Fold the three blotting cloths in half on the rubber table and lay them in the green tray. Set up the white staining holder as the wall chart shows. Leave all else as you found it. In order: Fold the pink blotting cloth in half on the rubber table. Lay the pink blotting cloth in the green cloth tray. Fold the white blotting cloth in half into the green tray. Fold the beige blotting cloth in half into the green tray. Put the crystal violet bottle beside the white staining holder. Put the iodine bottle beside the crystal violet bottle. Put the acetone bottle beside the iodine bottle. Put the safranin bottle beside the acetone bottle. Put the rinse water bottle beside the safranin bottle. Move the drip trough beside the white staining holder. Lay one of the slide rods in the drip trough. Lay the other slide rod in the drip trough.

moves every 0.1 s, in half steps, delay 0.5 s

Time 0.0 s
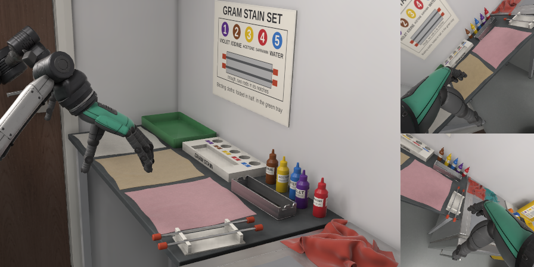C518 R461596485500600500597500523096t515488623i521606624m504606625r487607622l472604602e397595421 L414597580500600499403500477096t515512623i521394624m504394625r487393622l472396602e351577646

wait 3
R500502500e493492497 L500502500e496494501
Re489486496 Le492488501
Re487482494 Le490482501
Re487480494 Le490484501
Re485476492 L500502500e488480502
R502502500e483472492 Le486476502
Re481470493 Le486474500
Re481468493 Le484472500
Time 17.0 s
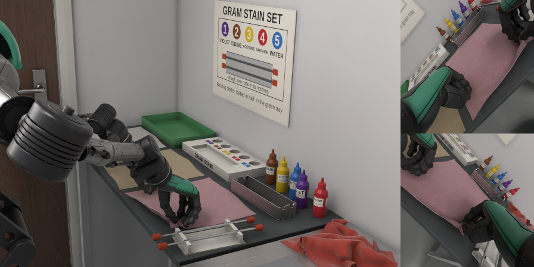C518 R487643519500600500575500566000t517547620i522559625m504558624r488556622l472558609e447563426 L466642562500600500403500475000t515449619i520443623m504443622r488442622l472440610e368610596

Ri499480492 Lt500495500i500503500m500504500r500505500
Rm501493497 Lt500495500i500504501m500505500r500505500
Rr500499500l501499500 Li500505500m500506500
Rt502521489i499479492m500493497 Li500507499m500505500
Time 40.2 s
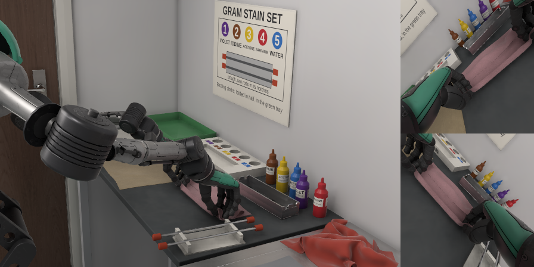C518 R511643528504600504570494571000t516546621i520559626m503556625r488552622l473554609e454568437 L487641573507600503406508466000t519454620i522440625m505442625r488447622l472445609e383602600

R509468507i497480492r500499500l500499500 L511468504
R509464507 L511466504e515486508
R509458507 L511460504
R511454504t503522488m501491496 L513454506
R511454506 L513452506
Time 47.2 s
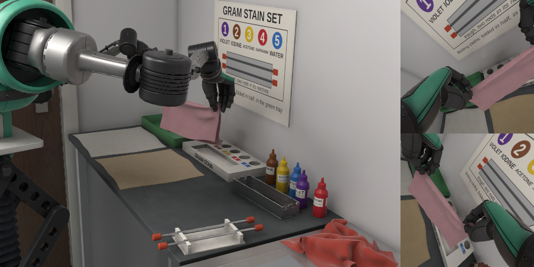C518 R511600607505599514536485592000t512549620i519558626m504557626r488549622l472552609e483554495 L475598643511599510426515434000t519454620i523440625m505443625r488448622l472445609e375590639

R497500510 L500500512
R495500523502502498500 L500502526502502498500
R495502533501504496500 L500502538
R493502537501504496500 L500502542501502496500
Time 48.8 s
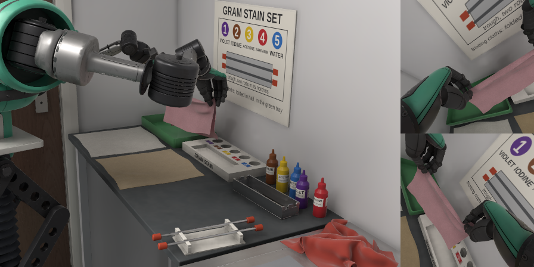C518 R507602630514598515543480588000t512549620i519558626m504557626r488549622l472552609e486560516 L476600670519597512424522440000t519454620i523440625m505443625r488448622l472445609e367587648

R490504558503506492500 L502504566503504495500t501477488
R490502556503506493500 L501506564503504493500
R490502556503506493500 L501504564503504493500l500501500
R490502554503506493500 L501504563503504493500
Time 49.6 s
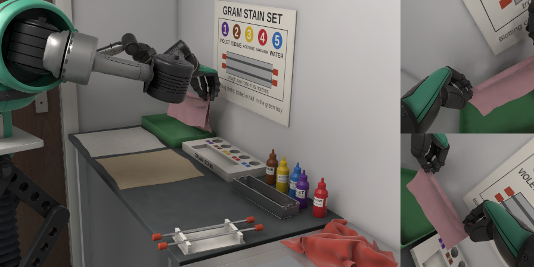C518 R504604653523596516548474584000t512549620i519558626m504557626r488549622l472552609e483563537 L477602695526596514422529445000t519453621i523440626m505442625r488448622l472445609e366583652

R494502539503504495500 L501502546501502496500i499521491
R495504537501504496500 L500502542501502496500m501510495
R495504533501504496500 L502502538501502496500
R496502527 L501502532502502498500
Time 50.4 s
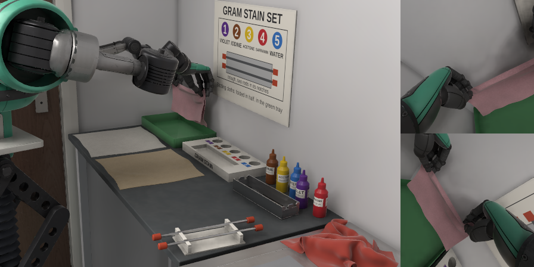C518 R500606672531594516551469580000t512549620i519558626m504557626r488549622l472552609e473563558 L478604717532593516422535449000t518454621i522440626m504443625r488448622l472447609e370575654

hold
R500500500
hold
hold
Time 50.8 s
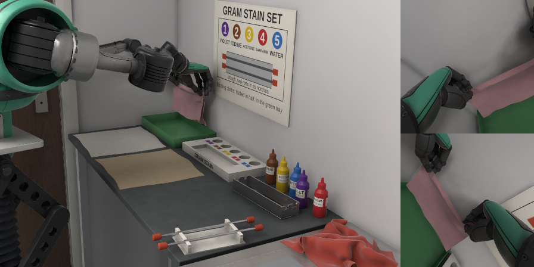C518 R500606675533593516552468579000t512549620i519558626m504557626r488549622l472552609e470563562 L478604720533593516422537450000t518454621i522440626m505443625r488448622l472447609e372573655

hold
hold
hold
hold
R502508502500500498500e500492502 L500506500502500498500
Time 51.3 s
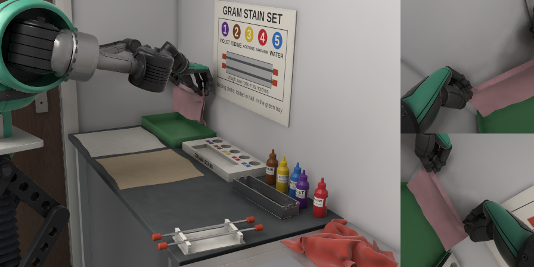C518 R500606675533593516552468579000t512549620i519558626m504557626r488549622l472552609e470563562 L478604720533593516422537450000t518454621i522440626m505443625r488448622l472447609e372573654

R505516503501500496500e499494504 L500512502
R507520503503500493500e499496504 L502516502503500495500
R505520503e497498505 L505514503
R502522502502500498500e497498505 L502518502501500496500
R502524500e497500505 L502520500
R500524500e497502505 L500524500
R500524500e497502505 L500522500
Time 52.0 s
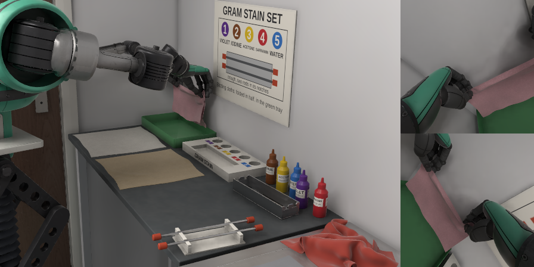C518 R501609676535592517551466579000t512549620i519558626m504557626r488549622l472552609e470562563 L478606720535592517422539451000t518454621i522440626m505443625r488449622l472447609e372574654

R500526500e495502505 L500522500
R500524500e495500505 L498524498
R500524498e495500507 L500522498
R498524498e495502505 L498524498
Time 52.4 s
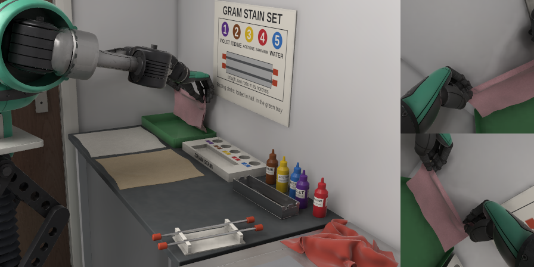C518 R501613676536592518551465579000t512549620i519558626m504557626r488549622l472552609e469562564 L479610721537591518423541451000t518454621i522440626m505443625r488449622l472447609e373575653

R491524495 L491522495500500502500
R482522490498500502500 L483522492499498504500
R478522489 L476522491
R478522489497500505500 L476522489498500502500
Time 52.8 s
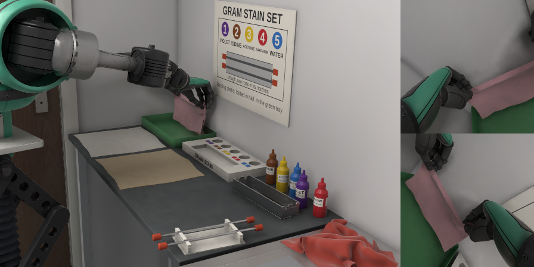C518 R502619676536592518551465579000t512549620i519558626m504557626r488549622l472552609e468562565 L479615721537591518423541451000t518454621i522440626m505443625r488449622l472447609e374576652

R478522489 L476524489497500505500
R478520489499500504500 L480522489
R478522487499500504500 L480522489499500504500
R480522487499500504500 L478522489499500504500
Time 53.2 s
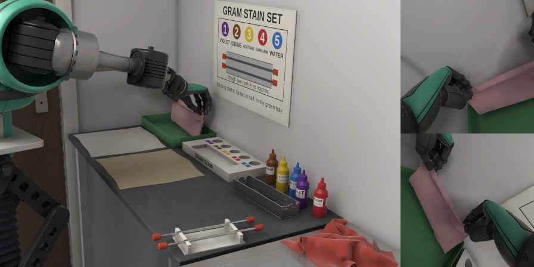C518 R499624675535592517551466579000t512549620i519558626m504557626r488549622l472552609e468564565 L476620719535592518423539450000t518454621i522440626m505443625r488449622l472447609e371579652

R480518489497500505500 L478522489497500505500
R480514491497500505500 L478518491497500505500
R480512491497500505500 L480516491497500505500
R480514489497500505500 L480516491497502505500e479506505
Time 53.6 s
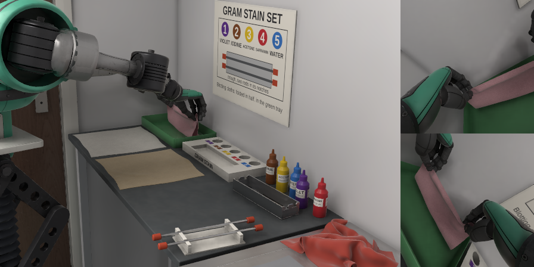C518 R494628673532593516552468579000t512549620i519558626m504557626r488549622l472552609e468565564 L472625717533593516422537450000t518454621i522440626m505443625r488449622l472447609e367582652

R480514489497500505500 L480516491499502504500e479506505
R482514490499500504500 L480514491499500504500e480506503
R489508494 L489510494e490504499
L495504497498500502500
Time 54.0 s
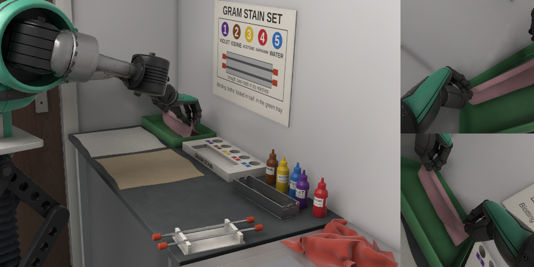C518 R490632670529595514553472580000t512549620i519558626m504557626r488549622l472552609e469567562 L467629715529594514421533449000t518454621i522440626m505443625r488449622l472447609e362586652

hold
L500498500
R500498500
Le506512489
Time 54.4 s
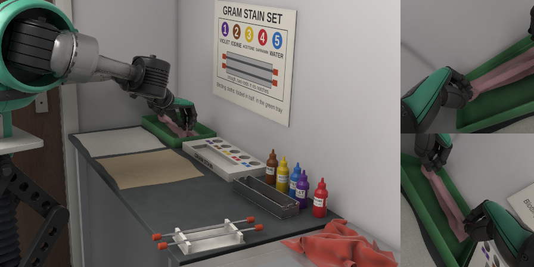C518 R486634669526596513553474580000t512549620i519558626m504557626r488549622l472552609e469568561 L464632713527595513419530449000t518454621i522440626m505443625r488449622l472447609e358587652

L500498500e513522476
Le518526471
Le520522469
L502500498e524520468
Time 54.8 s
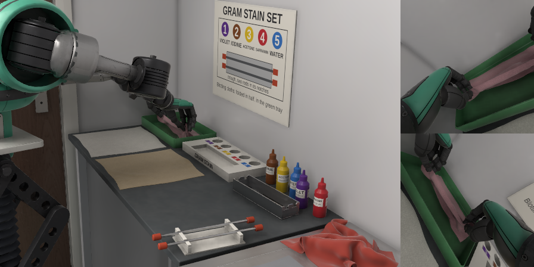C518 R486635669526596513553474580000t512549620i519558626m504557626r488549622l472552609e469568561 L464632713526596513419529449000t518454621i522440626m505443625r488449622l472447609e358587652

Le525518466
Le528516468
hold
Le510504488
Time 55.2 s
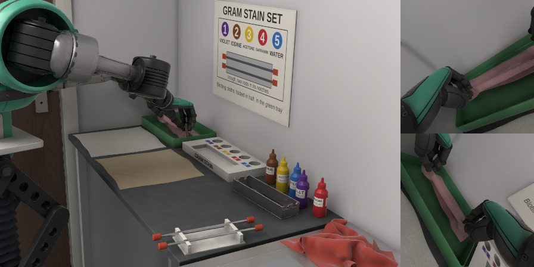C518 R486634669526596513553474580000t512549620i519558626m504557626r488549622l472552609e469568561 L463632713527596513419529449000t518454621i522440626m505443625r488449622l472447609e361590649

hold
hold
hold
hold
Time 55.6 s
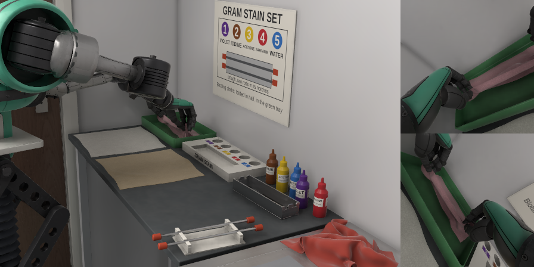C518 R486635669526596513553474580000t512549620i519558626m504557626r488549622l472552609e469568561 L463633713527596513419529449000t518454621i522440626m505443625r488449622l472447609e366594642

hold
Le509502491
hold
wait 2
R500476498499500506500 L500474500498494502500e497496508
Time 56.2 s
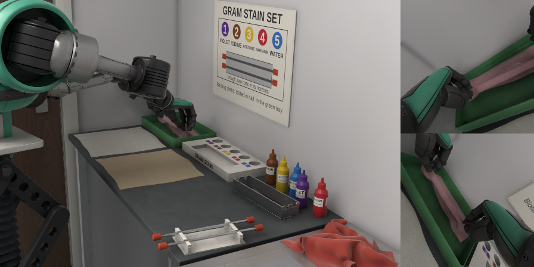C518 R486634669526596513553474580000t512549620i519558626m504557626r488549622l472552609e469568561 L463633713526596513419529449000t518454621i522440626m505443625r488449622l472447609e367595640

R500452498500500512500 L500448500495488507500e493486521
R501436496500500516500 L500432500493486509500e492476531
R499440494500498514500 L498436498493486509500e493474533
R493448493499500510500 L491444495495492505500e489484524
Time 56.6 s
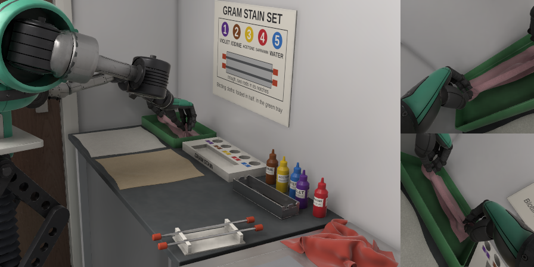C518 R486634669526596513553474580000t512549620i519558626m504557626r488549622l472552609e469568561 L463633713526596513419529449000t518454621i522440626m505443625r488449622l472447609e368595639

R487456492 L485452494496496503500
R480458491498500502500 L479456493498500502500
R480458489 L478458491498500502500
R480460489 L478458491
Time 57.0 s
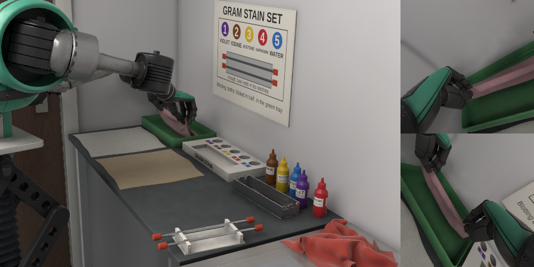C518 R486625668518597513555479580000t512549620i519558626m504557626r488549622l472552609e473563558 L463623713521597511422524442000t518454621i522440626m505443625r488449622l472447609e367591644

R478462489 L478460489498500502500
R469472484498500502500 L470470486
R461484479 L459482482
R456490476 L454488478
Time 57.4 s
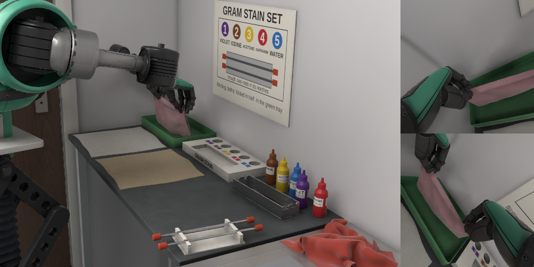C518 R483616667515598513556481581000t512549620i519558626m504557626r488549622l472552609e475559556 L460613711519598510423521439000t518454621i522440626m505443625r488449622l472447609e364591646

R456492476 L454490478
R465502481 L463500483
R476512487 L474512488
R480518491 L480518491
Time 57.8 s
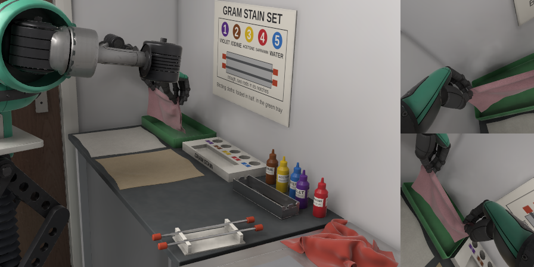C518 R478610664514598513556481581000t512549620i519558626m504557626r488549622l472552609e477556555 L456606709518598510423520439000t518454621i522440626m505443625r488449622l472447609e361592647

R483520492 L483520494
R491524495 L490526497
R500528500 L500528502
R504520501 L504520501
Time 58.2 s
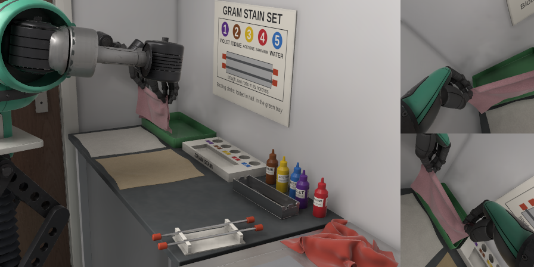C518 R470608660514598513556482581000t512549620i519558626m504557626r488549622l472552609e478556553 L447604704518598510423520439000t518454621i522440626m505443625r488449622l472447609e353596646

hold
hold
hold
hold
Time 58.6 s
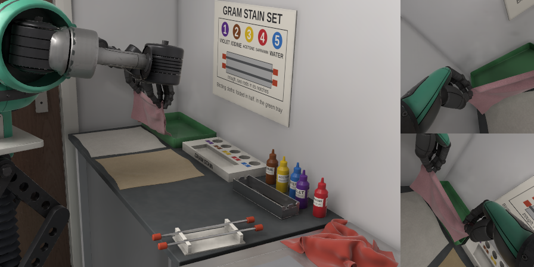C518 R467613659514598512556482581000t512549620i519558626m504557626r488549622l472552609e477559553 L444610703518598509423520439000t518454621i522440626m505443625r488449622l472447609e350599644

hold
hold
hold
hold
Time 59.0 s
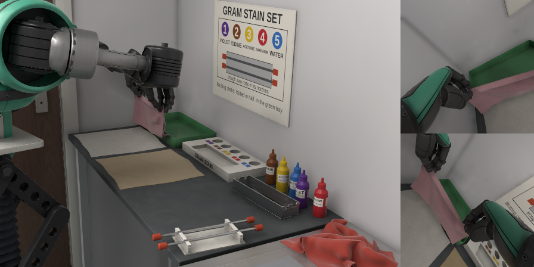C518 R467615659514598512556482581000t512549620i519558626m504557626r488549622l472552609e477559553 L445612703518598509423519439000t518454621i522440626m505443625r488449622l472447609e350599643

hold
hold
hold
hold
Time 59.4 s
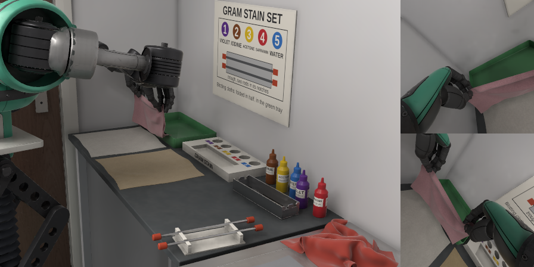C518 R467615659514598512556482581000t512549620i519558626m504557626r488549622l472552609e477559553 L445611703518598509423519439000t518454621i522440626m505443625r488449622l472447609e350599643

hold
hold
hold
hold
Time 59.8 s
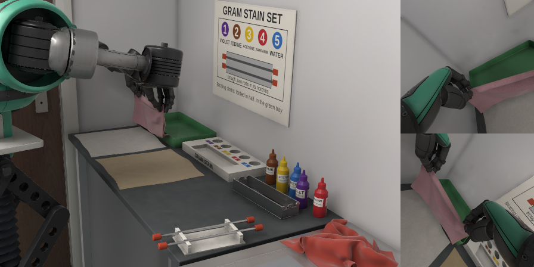C518 R467615659514598512556482581000t512549620i519558626m504557626r488549622l472552609e477559553 L445611703518598509423520439000t518454621i522440626m505443625r488449622l472447609e350599643

hold
hold
L500498500e519512481
Le537520462
